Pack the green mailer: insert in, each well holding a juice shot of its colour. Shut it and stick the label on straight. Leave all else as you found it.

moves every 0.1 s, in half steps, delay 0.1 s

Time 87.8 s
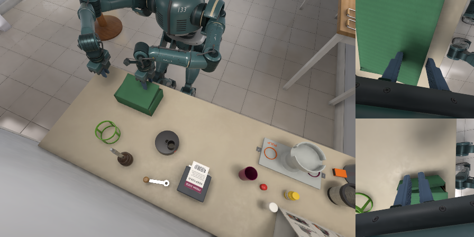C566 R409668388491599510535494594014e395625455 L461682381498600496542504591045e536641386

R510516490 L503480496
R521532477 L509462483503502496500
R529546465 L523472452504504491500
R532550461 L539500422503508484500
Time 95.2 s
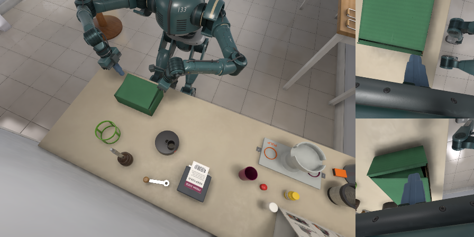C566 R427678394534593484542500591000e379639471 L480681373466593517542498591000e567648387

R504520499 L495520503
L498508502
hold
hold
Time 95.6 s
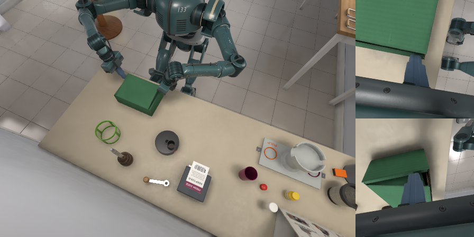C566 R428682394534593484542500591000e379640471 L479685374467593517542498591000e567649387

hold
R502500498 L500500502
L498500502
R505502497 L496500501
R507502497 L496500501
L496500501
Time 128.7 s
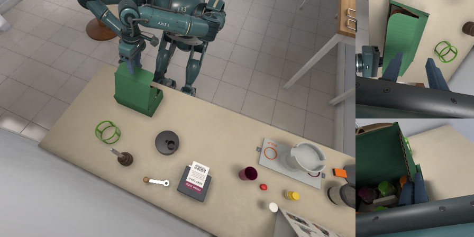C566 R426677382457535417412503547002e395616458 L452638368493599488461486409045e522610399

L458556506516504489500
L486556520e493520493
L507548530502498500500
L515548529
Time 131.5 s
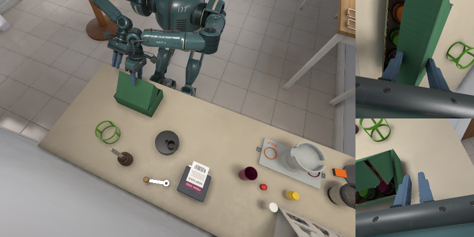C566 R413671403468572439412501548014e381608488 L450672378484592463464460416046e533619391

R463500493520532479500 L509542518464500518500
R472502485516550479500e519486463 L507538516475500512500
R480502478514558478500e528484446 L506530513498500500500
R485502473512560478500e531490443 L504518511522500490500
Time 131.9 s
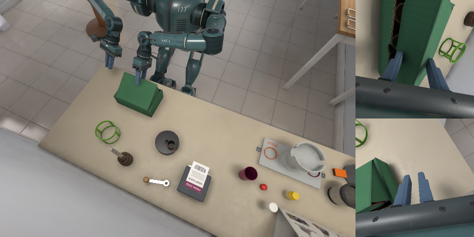C566 R407671400465585460432506573014e384606482 L451680382477583448467443424046e535620390

R488502469511560476500 L503510507538500483500
R488502465512560478500 L503504507545502480500
R490502466512558478500 L503504507547502478500
R493502464512558478500 L501502506542502482500
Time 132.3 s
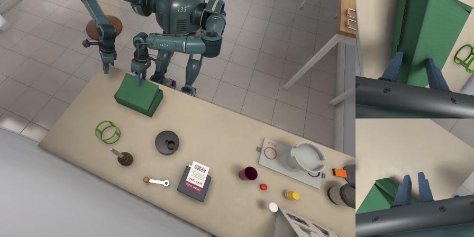C566 R405672393468593483471507595014e391608469 L452681383488596474461472412045e533624390

R490502466510560478500 L501502506534500484500
R493500464510560478500 L501502504524500490500
R493500464510558478500
R494500468510550479500 L500502502504502499500
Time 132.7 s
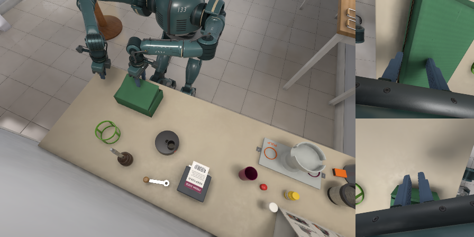C566 R404672386482598503514499599014e398613457 L452681384495600491460490409045e530627390

R494500477507538485500
R497498483504524491500 L500500502
R500498492503512496500
hold
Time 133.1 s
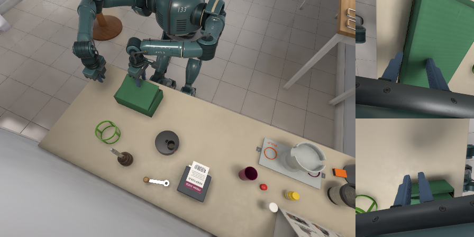C566 R403671382492599510533493594014e402617451 L452681384496600491460490409045e530627390

R498500500
hold
R505504497 L500492500
R520514492 L503474496e501482504
R537524487500502500500 L514466480502500498500
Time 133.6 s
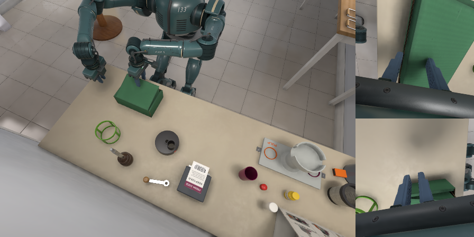C566 R405673382492599510534493594014e403618451 L452679384496600492459491409045e530625390

R550532481 L536482452503504493500
R553536479500502500500 L553504426507508487500
R542530483 L559518415507510485500
R527518489498502500500 L558522417505508485500
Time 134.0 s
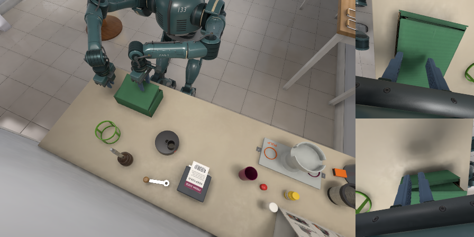C566 R415679378492599511535493593014e408621446 L462678371503600496455498411045e533626389

L555520423505508485500e507508497
R504502499 L547518436504506489500
L533512453503504493500
L520510469501504494500
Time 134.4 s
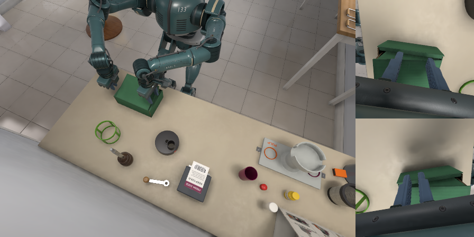C566 R417680377492599510536494593014e408621446 L472681357511599500451505413045e534629388

L509504485
hold
hold
hold
R503510493 L496510501
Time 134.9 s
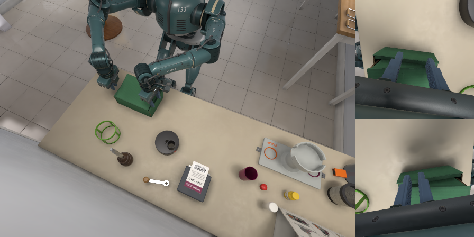C566 R417680377492599510536494593014e408621446 L473682355513599500450506414045e534629388

R508520487 L491520502
R512522488 L489522502
R512514492 L491514502
R509506496 L493508505
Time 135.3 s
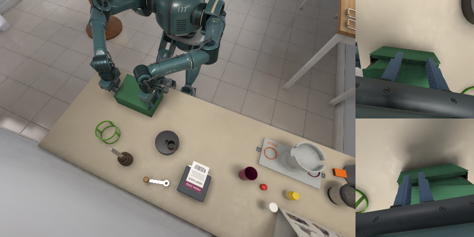C566 R418684375492599510536494593014e411624443 L472685356513599499450506414045e532631388

R507506497 L493506505
R504512499 L495510503
R504520499 L495518503
R504528499 L495528503
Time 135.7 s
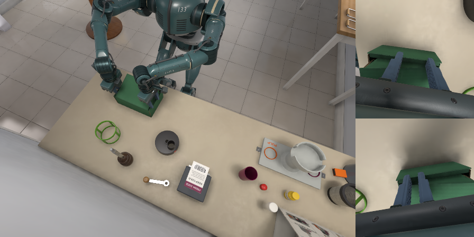C566 R419685375491599510536494593014e411624443 L471687356513599499451505413045e532632388

R504534499 L495532503
R504534499 L496532501
L496532501
hold
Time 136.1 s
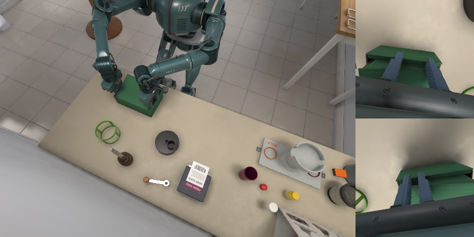C566 R419685375491599508536496593014e411625443 L471687356512599497451503413044e533632388

hold
R502514500 L498512502
R500498502 L500496500
R493492503 L507490497
R489488506 L511486496
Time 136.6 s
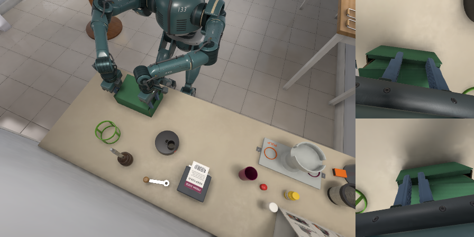C566 R419685375492599510536494593014e411624443 L471687356512599499450505413045e533632388

R488478508 L511474498
R490466508 L505462507e504476503
R483454517 L485460534501496506500e507472503
R472446529 L465468565500492512500e510478502
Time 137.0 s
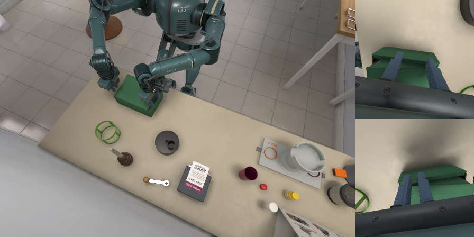C566 R417679376492599510536494593014e408621446 L473681357512599499450506413045e534628388

R469450537 L456478583501492514500e508484501
R471460535e475464534 L456484583502492513500
R479472527e483474525 L462494572502492511500
R486480518 L473504558500494508500
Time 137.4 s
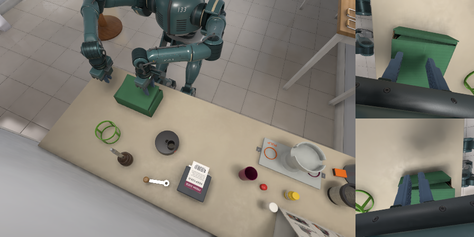C566 R410670384492599510536494593014e403614453 L463676373503600500455501411045e535625389

R492492509 L487518534
L497526516
R500500500 L501520506
hold
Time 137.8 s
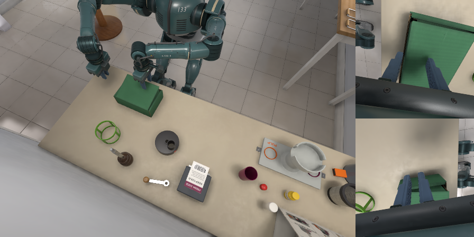C566 R409668385492599510536494593014e402613454 L461680380500600500457500410045e535627388

L500502500500500502500
hold
hold
hold
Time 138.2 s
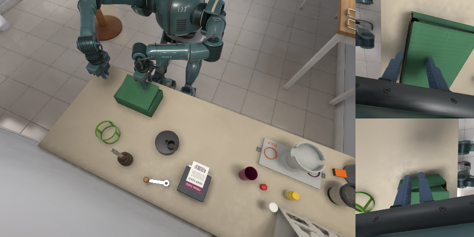C566 R409668385492599510536494593014e402613454 L461680380499600500457499410045e536627388

L500504500
L502508502
L502512502
L502512502
L502514502
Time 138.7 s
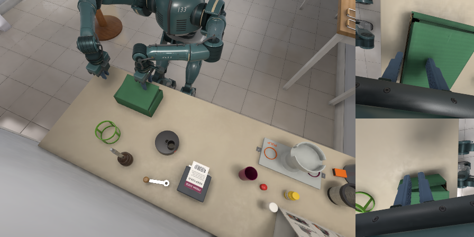C566 R409668385492599510536494593014e402613454 L461682380499600500457499410045e536628388

L502516502
L502516502
L500516500
L500516500
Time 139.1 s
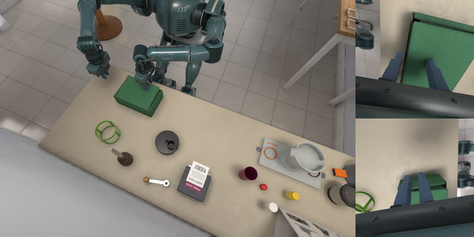C566 R409668385492599510536494593014e402613454 L461684381499600500457499410045e536629388

L500516500
L500516500
L500514500
L500514500
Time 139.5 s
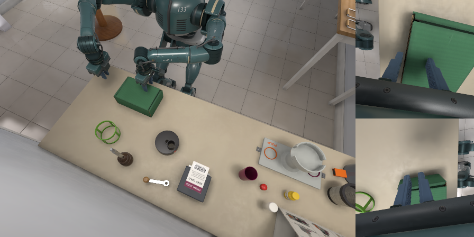C566 R409668385492599510536494593014e402613454 L461687381499600500457499410045e536630387

L500514500
L500512500
hold
hold
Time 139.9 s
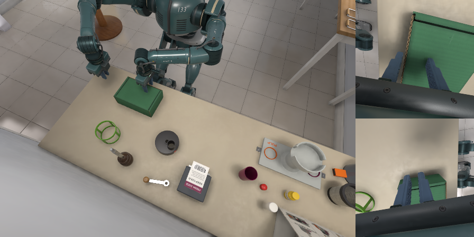C566 R409668385492599510536494593014e402613454 L461688381499600499457499410045e537631387

L505482497502500498477
L512462490500500500500
L533456466491498504500e543476498
L558466440482498509500e572476495
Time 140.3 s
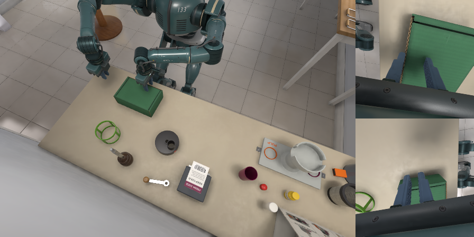C566 R409668385492599510536494593014e402613454 L463683379499600499457498410028e540628387

L573480424478498510500e590484497
L576492421475500512500
L576498419475500512500
L578496419476498510500
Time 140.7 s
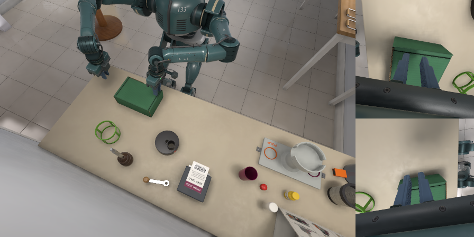C566 R409668385492599510536494593014e402613454 L478680363491598482459480411022e560627387

L578496421476498510500
L576496421478498510500e582508518
L576496419477498512500
L576494419475498512500
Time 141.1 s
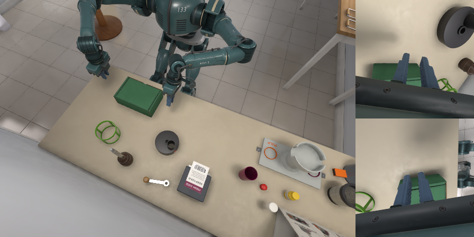C566 R409668385492599510536494593014e402613454 L495679347484593466462462415022e577629391

L578496421476498510500
L578496421476500510500
L578496421475500512500
L578494421477498512500e552514528
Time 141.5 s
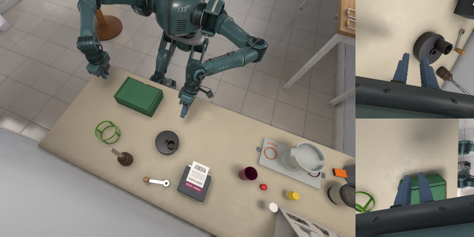C566 R409668385492599510536494593014e402613454 L512678330477584450466445424022e591635396

L575494425478498510500
L566494433480498508500
L550496450484498507500
L535496466489498504500
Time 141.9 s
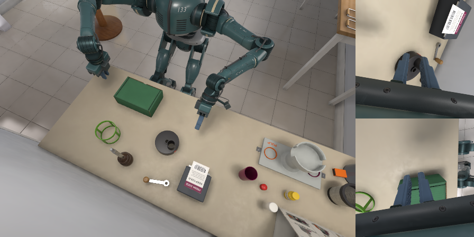C566 R409668385492599510536494593014e402613454 L527677315472573438471432432022e598638401

L517498483493500503500
hold
hold
hold
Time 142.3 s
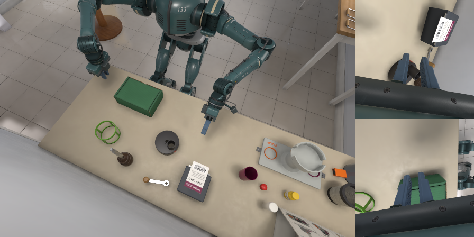C566 R409668385492599510536494593014e402613454 L530677312471570435473429435022e599638401

hold
B501500500
B509503500
B523508501
B538513502
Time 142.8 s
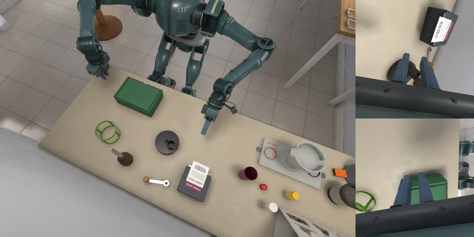C566 R409667382492599509535494593014e401613450 L530676309471570435473429436022e598638397

B547517502
B549517502
B544516501
B533511501
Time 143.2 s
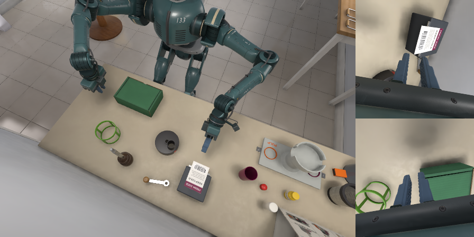C566 R408668359492599510535494593014e400613428 L529677287472571435473429435022e597638377

B517506501
hold
hold
hold
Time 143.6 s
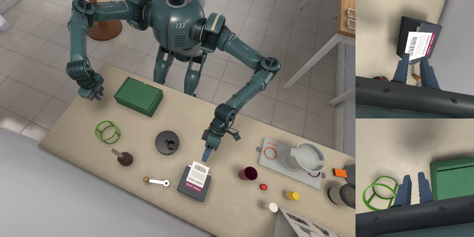C566 R408668355492599510535494594014e400613423 L529676283472570435473429435022e597638373

hold
hold
hold
L497516493
L494534487
